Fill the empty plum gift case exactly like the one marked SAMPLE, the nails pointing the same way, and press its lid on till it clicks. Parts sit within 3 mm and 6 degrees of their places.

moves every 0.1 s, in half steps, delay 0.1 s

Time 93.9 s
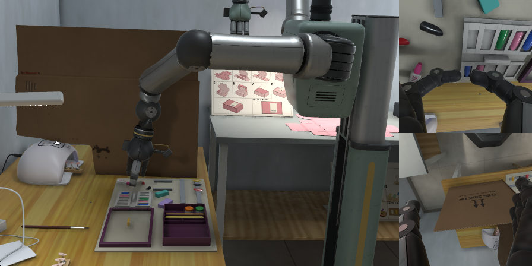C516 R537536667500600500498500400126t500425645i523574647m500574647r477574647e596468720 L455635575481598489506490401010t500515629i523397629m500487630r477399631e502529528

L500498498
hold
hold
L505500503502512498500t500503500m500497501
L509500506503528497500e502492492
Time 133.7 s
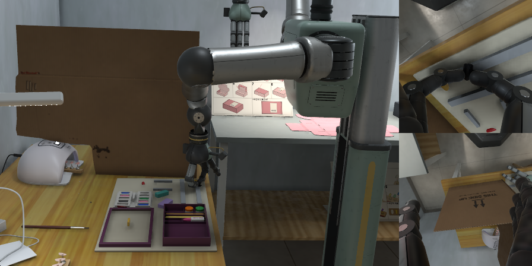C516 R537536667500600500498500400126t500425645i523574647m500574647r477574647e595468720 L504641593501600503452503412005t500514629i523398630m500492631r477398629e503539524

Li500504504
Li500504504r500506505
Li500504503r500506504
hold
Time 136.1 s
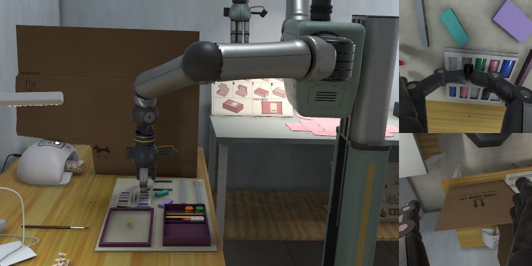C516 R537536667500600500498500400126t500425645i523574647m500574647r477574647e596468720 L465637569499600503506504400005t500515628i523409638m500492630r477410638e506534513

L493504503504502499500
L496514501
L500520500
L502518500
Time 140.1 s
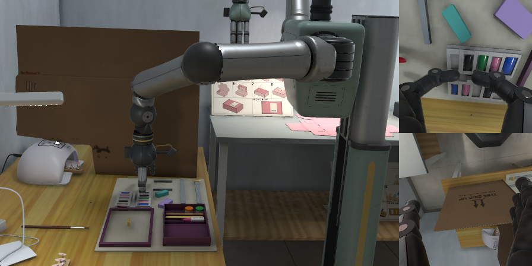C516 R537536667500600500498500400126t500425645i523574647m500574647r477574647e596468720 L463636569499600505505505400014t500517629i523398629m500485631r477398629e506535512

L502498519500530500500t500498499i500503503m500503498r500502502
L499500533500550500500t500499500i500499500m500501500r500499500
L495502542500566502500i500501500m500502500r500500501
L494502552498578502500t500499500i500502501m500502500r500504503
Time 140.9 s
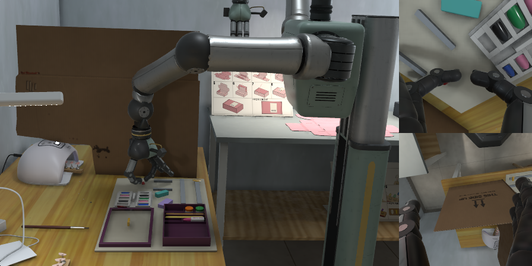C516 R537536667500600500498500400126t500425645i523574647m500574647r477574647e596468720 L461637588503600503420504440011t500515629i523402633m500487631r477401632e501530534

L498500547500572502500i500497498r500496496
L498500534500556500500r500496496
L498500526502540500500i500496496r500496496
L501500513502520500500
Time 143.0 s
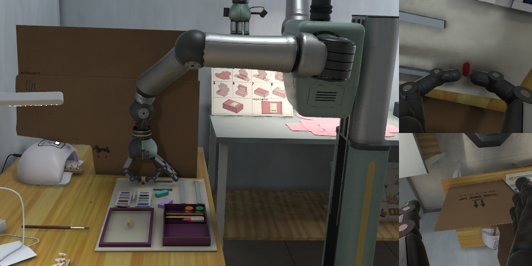C516 R537536667500600500498500400126t500425645i523574647m500574647r477574647e596468720 L461642597502600501401503484011t500515629i523398629m500487631r477397629e500531546

L502506498
L502502498
Lt500499501m500502500
Lt500496501m500505500
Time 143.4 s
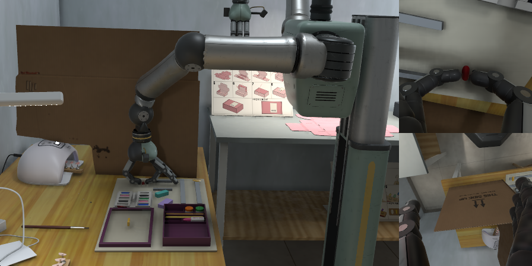C516 R537536667500600500498500400126t500425645i523574647m500574647r477574647e596468720 L460643597502600501401502483010t500515628i523398629m500487631r477397629e500532547

hold
Lt500496501m500505500
Lt500496500m500505500
Lt500501500m500502499
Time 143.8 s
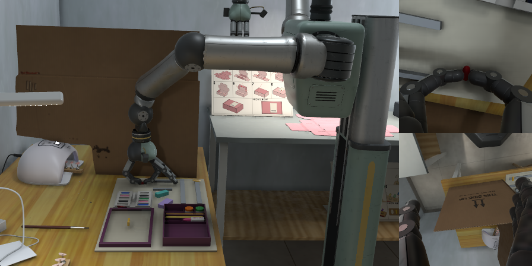C516 R537536667500600500498500400126t500425645i523574647m500574647r477574647e596468720 L460643597502600501401502483004t500512629i523398629m500491631r477397629e500531547

Lt500499498i500503503m500504497r500504503
Li500504504r500506505
Lt500497499i500505505m500504498r500506505
Li500506505r500506504
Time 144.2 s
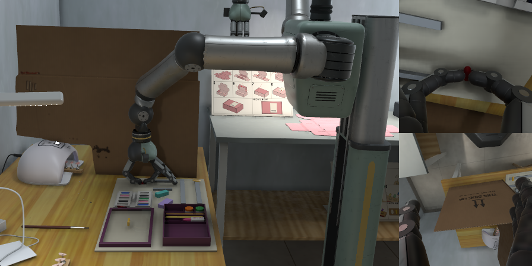C516 R537536667500600500498500400126t500425645i523574647m500574647r477574647e596468720 L460643597502600501401502483003t500513628i523400632m500492630r477402633e500532547

Li500503503r500506504
hold
L502494498
L502486498
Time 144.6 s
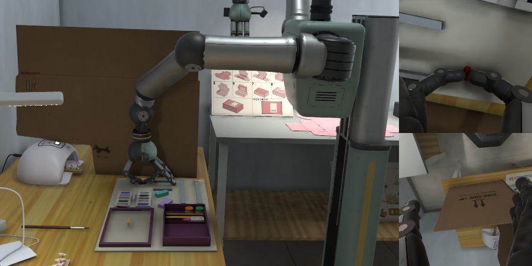C516 R537536667500600500498500400126t500425645i523574647m500574647r477574647e596468720 L460643597503600501401503483003t500512629i523404634m500492631r477406635e500531547

L502480498
L503476497500502500500t500498499i500501501r500502502
L502474490500514500500
L504474484500528500500
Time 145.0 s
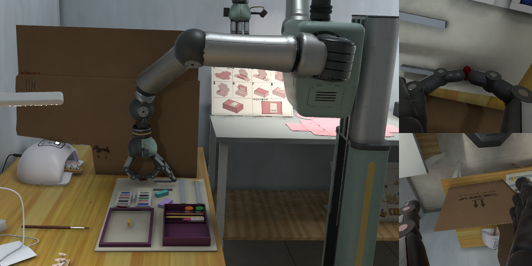C516 R537536667500600500498500400126t500425645i523574647m500574647r477574647e596468720 L461638596503600501401503488003t500512629i523404635m500491631r477408637e500528545

L505482477500546498500
L505490470500562498500
L506494463498574498500e501490486
L507496461498578498500e501498480
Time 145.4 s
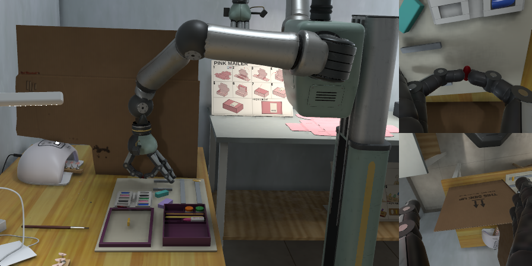C516 R537536667500600500498500400126t500425645i523574647m500574647r477574647e596468720 L461636590504600499405504530003t500512629i523405635m500491631r477409638e500523542

L507498459498580498500e500506473
L507498461498580498500e501500478
L508500463498580498500e501500476
L507500461498582500500e502504474
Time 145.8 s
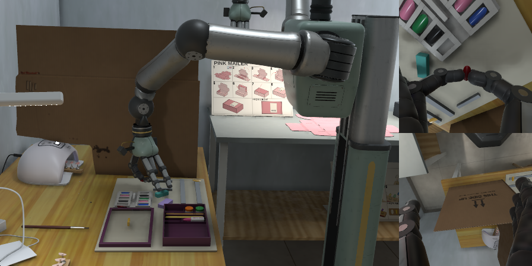C516 R537536667500600500498500400126t500425645i523574647m500574647r477574647e596468720 L463636582503600495440506580003t500512629i523405636m500491631r477409638e501523536

L508502465498576500500e502504474
L508504467498568500500e502500480
L506502475498552500500e502504482
L504500482498536500500e502506484
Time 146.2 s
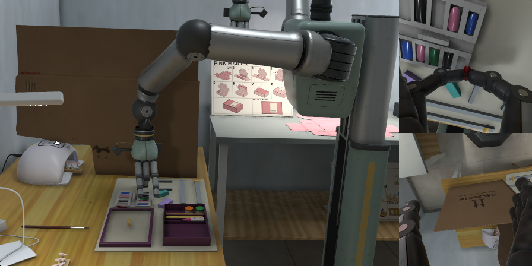C516 R537536667500600500498500400126t500425645i523574647m500574647r477574647e596468720 L464636575500600492485508599003t500512629i523405636m500491631r477409638e502523531

L502500490498520500500e500500498
Le500500502
L502498498
L502498498500500500500
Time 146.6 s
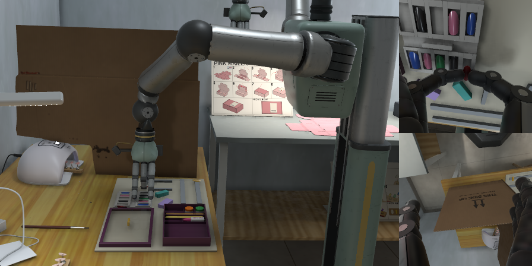C516 R537536667500600500498500400126t500425645i523574647m500574647r477574647e596468720 L464637574500600491494509599003t500512629i523405636m500491631r477409638e502523530

hold
L505504497
L507512497
L507516497
L502514498
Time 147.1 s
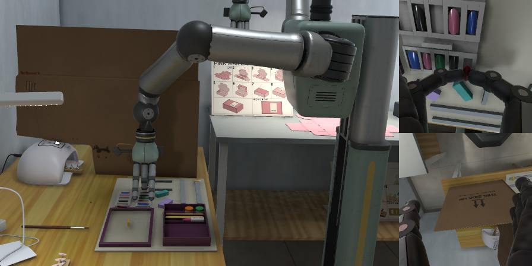C516 R537536667500600500498500400126t500425645i523574647m500574647r477574647e596468720 L465638573500600491494509599003t500512629i523405636m500491631r477409638e502525530

L500510500
L502506500
L502502500
hold
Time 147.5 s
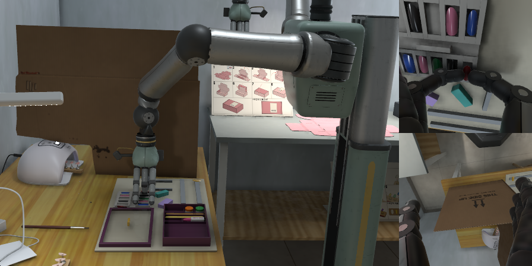C516 R537536667500600500498500400126t500425645i523574647m500574647r477574647e596468720 L465641573500600491494509599003t500512629i523405636m500491631r477409638e501526531

hold
Lt500499500
Lm500501499
Lt500501500m500499500
hold
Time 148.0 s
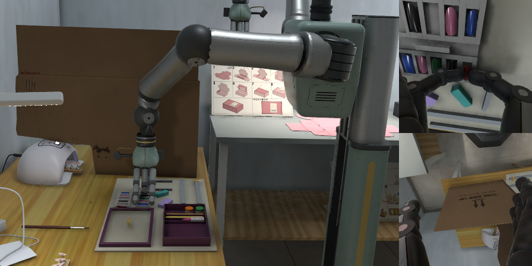C516 R537536667500600500498500400126t500425645i523574647m500574647r477574647e596468720 L465641574500600491494509599003t500512629i523405636m500491631r477409638e501526531

Lt500502500m500499500
Lt500502500m500498500
Lt500503500m500498500
hold
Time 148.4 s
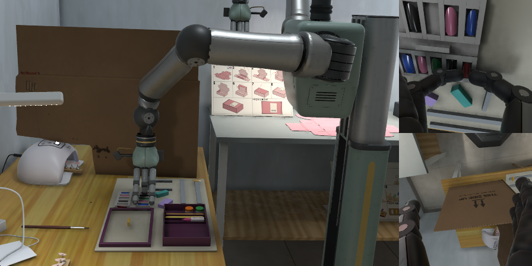C516 R537536667500600500498500400126t500425645i523574647m500574647r477574647e596468720 L465641574500600491494509599008t500515629i523405636m500489631r477409638e501526531

hold
L502492498t500500501i500498498m500498500r500497498
L502484498t500499500i500495496r500493495
L500476498t500498500r500491493
L500474498i500496497r500492494
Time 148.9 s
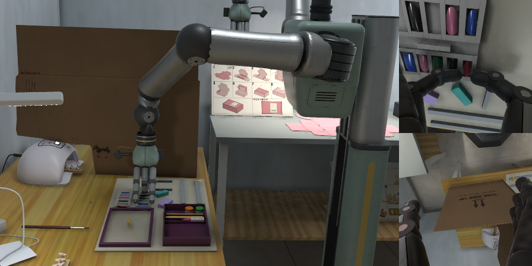C516 R537536667500600500498500400126t500425645i523574647m500574647r477574647e596468720 L465639574500600491494509599010t500515629i523404635m500488631r477405635e502524530

L502482498t500499500i500496496m500500499r500495495
Li500497497r500497497
Li500497497r500498498
L500498498
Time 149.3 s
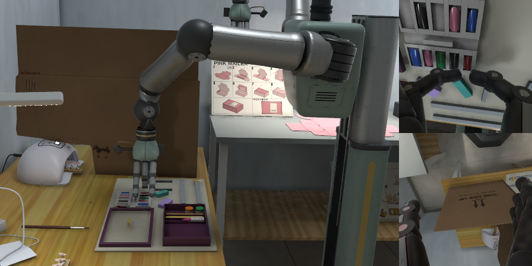C516 R537536667500600500498500400126t500425645i523574647m500574647r477574647e596468720 L465636574500600491494509599009t500514629i523399631m500488630r477399630e502523530

L504498499500502500500t500502500m500498500
L515498507502504500500t500505500m500495500
L529498517502508500500
L549498530502516500500
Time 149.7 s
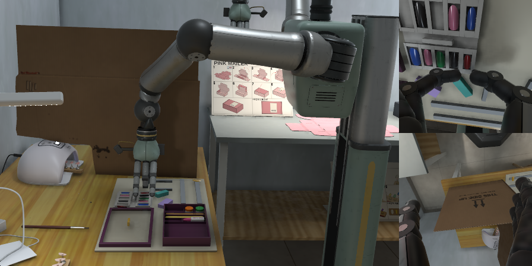C516 R537536667500600500498500400126t500425645i523574647m500574647r477574647e596468720 L467636575499600492496508600014t500516629i523398629m500485630r477398629e502522529

L565498539504520499500
L574498545506522499500
L579500549506524499500
L581500549504526499500
